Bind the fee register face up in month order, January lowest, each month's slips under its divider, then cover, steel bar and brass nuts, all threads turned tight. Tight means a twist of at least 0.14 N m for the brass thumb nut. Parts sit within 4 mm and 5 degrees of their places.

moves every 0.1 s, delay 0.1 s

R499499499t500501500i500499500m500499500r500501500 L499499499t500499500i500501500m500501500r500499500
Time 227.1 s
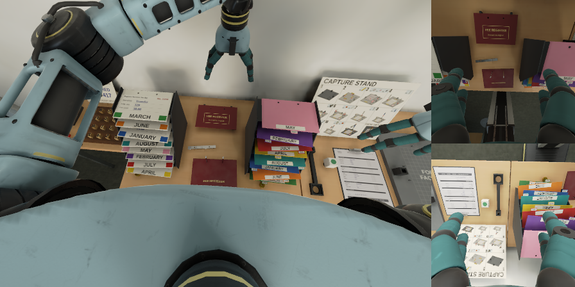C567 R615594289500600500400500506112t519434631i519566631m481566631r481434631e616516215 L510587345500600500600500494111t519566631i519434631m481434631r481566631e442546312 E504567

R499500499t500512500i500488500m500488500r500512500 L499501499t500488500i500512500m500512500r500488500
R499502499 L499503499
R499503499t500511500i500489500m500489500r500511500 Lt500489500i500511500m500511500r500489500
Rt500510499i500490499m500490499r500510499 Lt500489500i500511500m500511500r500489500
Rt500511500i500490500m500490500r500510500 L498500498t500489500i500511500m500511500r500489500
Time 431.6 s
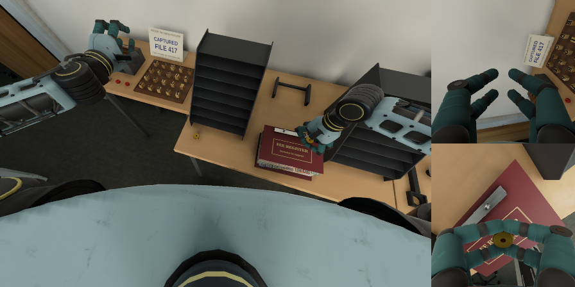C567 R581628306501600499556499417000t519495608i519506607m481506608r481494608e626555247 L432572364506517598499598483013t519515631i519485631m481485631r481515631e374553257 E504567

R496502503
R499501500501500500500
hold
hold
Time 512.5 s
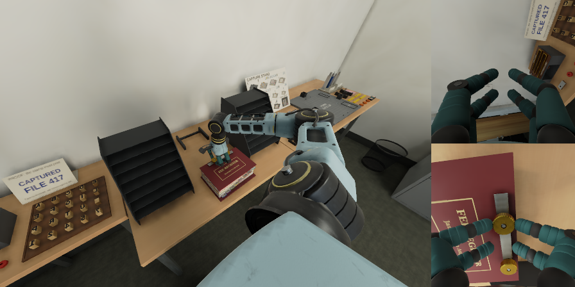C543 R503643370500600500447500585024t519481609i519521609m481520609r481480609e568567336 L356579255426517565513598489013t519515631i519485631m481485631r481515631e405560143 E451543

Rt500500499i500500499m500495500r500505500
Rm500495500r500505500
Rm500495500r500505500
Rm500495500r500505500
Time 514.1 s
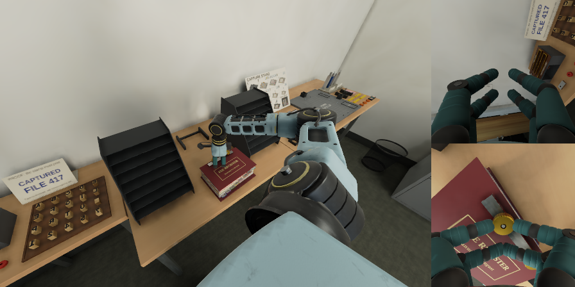C543 R503643367500600500497500600019t519483607i519518608m481505607r481495607e570566335 L356579255426517565513598489013t519515631i519485631m481485631r481515631e405560143 E451543

R500499497500515500500t500509495
R500499497500515501500
R500499497500516501500
R500499497500516500500
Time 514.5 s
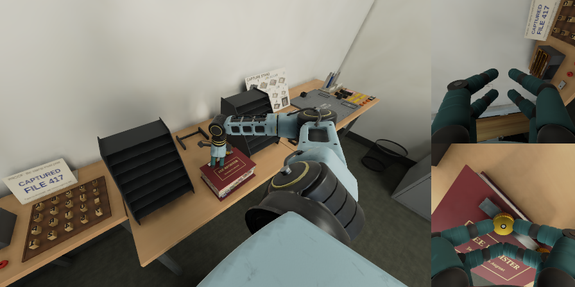C543 R503643367500600500515500599019t519483608i519518608m481505607r481495607e570566335 L356579255426517565513598489013t519515631i519485631m481485631r481515631e405560143 E451543

R500499497500516500500
R500499497500516500500
R500499497500516500500
R499498497500516500500
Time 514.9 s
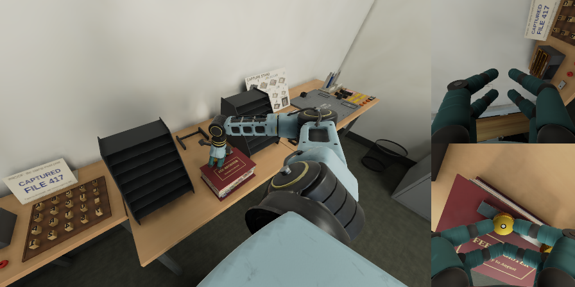C543 R503643366500600500534501594019t519483608i519518608m481505607r481495607e570566335 L356579255426517565513598489013t519515631i519485631m481485631r481515631e405560144 E451543

R499499497500515500500
R499499497500516500500
R499499497500516500500
R499499497500516500500
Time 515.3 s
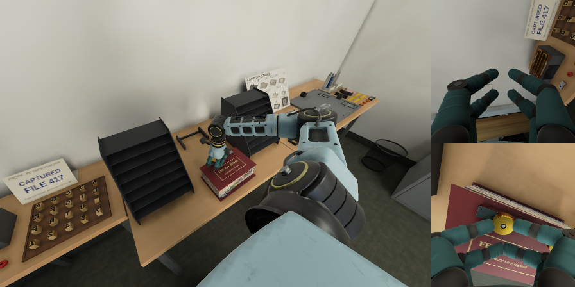C543 R503643365500600500552500586019t519483608i519518608m481505607r481495607e570566335 L356579255426517565513598489013t519515631i519485631m481485631r481515631e405560143 E451543

R499499497500516500500
R499499497500516500500
R499499497500516500500
R499499497500516500500
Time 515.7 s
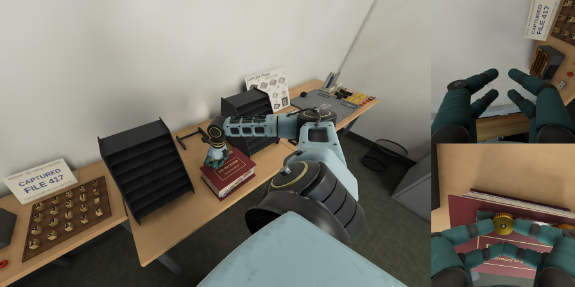C543 R502643364500600500567500574019t519483608i519518608m481505607r481495607e570566335 L356579255426517565513598489013t519515631i519485631m481485631r481515631e405560143 E451543

R499499497500516500500
R499499498500515500500
R499499498500512501500
R500499498500509501500
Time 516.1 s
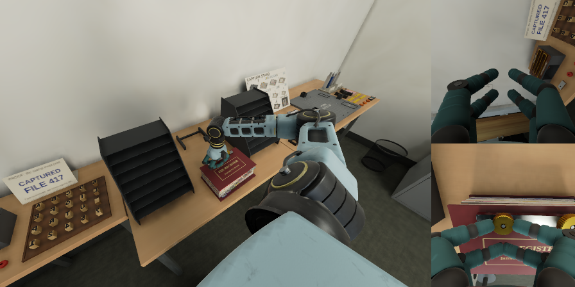C543 R501643364500600499579500561019t519483608i519518608m481505607r481495607e569567335 L356579255426517565513598489013t519515631i519485631m481485631r481515631e405560143 E451543

R500499499500507500500
R500499499500506500500
R501499499500498500500
hold
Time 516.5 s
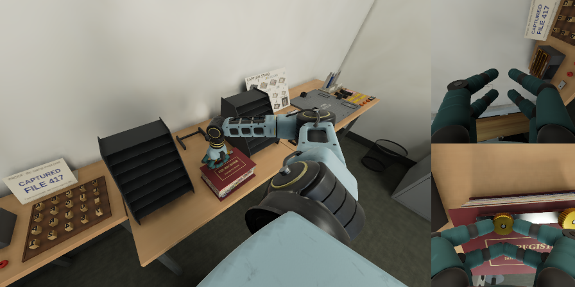C543 R501643363500600499584501555019t519483608i519518608m481505607r481495607e569567335 L356579255426517565513598489013t519515631i519485631m481485631r481515631e405560143 E451543

hold
hold
hold
R500499499501504500500
R500499499501507500500
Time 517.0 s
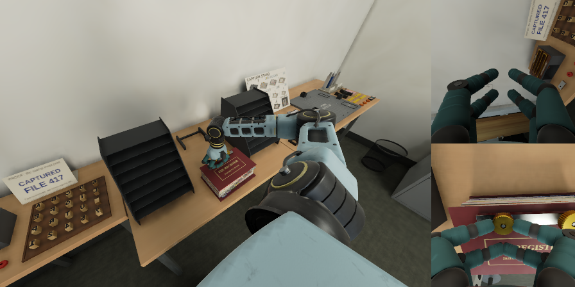C543 R501643363500600499581501558019t519483608i519518608m481505607r481495607e570567335 L357579255426517565513598489013t519515631i519485631m481485631r481515631e405560143 E451543

R500499499501510500500
R500499499501510500500
hold
R501499499500504500500
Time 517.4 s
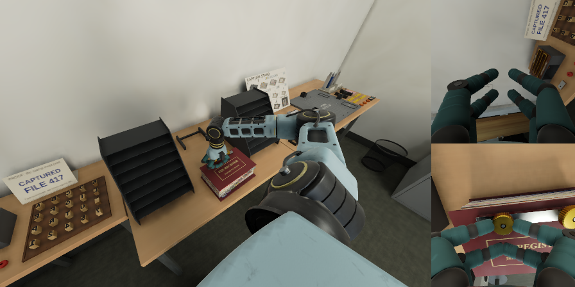C543 R501643363500600500586500551019t519483608i519518608m481505607r481495607e569567335 L357579255426517565513598489013t519515631i519485631m481485631r481515631e405560143 E451543

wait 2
Rt500507496i500489493m500491493r500510493
Rt500503499i500496498m500497498r500503498
Rt500499500i500501500m500501500r500499500
Rt500497500i500503500m500503500r500497500
Rt500495499i500504500m500505499r500495499
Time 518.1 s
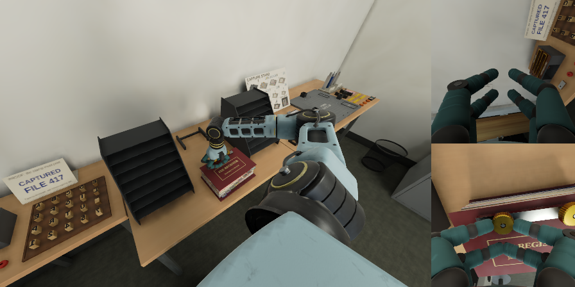C543 R501643363500600500588500548021t518482609i519519608m481506608r481494608e569567335 L357579255426517565513598489013t519515631i519485631m481485631r481515631e405560144 E451543

R500499500t500492502i500508503m500516501r500484501
Rt500492503i500506503m500516502r500484501
Rt500497501i500502500
Rt500501499i500499499
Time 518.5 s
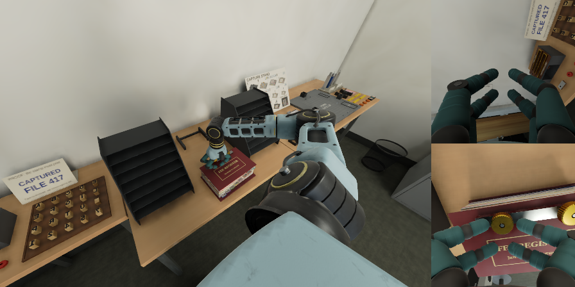C543 R501643363500600500588500548035t518474610i519525610m481517608r481482609e569567335 L356579255426517565513598489013t519515631i519485631m481485631r481515631e405560143 E451543

Rm500503500
R501499499t500497503i500503503m500505504r500495504
R501494499t500495505i500506505m500507505r500493505
R501488498
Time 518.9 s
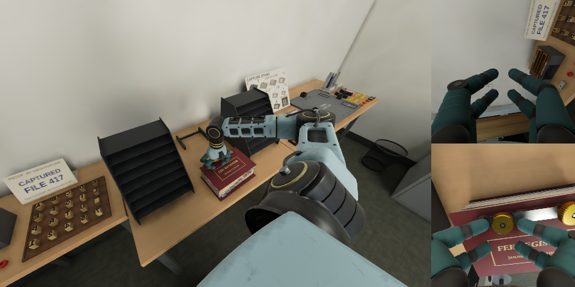C543 R501643363500600500588500548034t518475610i519525610m481524610r481476609e569567335 L356579255426517565513598489013t519515631i519485631m481485631r481515631e405560144 E451543

R502477497
R504467494
R507456490
R509449486
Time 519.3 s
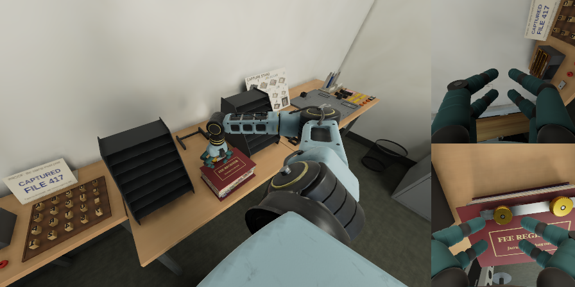C543 R501636363500600500588500548044t519470614i519530614m481530614r481470614e571564335 L356579255426517565513598489013t519515631i519485631m481485631r481515631e405560143 E451543

R511448484
R511453485
R508464488
R506475492
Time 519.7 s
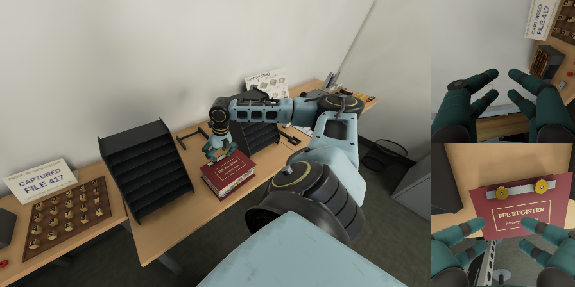C543 R504619358499600501588500548044t519470614i519530614m481530614r481470614e576554332 L356579255426517565513599489013t519515631i519485631m481485631r481515631e405560144 E451543

hold
R502494498
hold
hold
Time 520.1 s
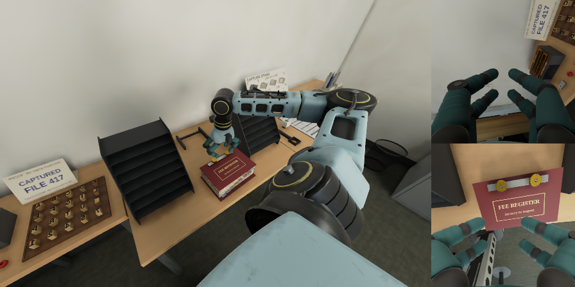C543 R506613356500600500588500548044t519470614i519530614m481530614r481470614e578551331 L356579255426517565513598489013t519515631i519485631m481485631r481515631e405560144 E451543

hold
hold
hold
hold
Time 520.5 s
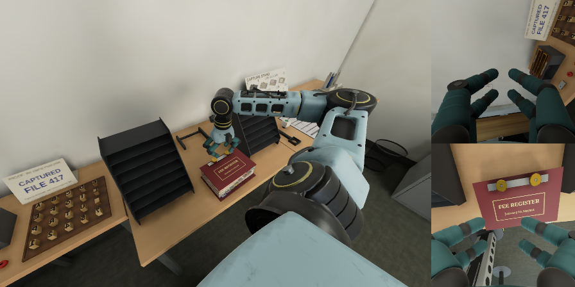C543 R506613356500600500588500548044t519470614i519530614m481530614r481470614e578551331 L356579255426517565513598489013t519515631i519485631m481485631r481515631e405560144 E451543

hold
hold
hold
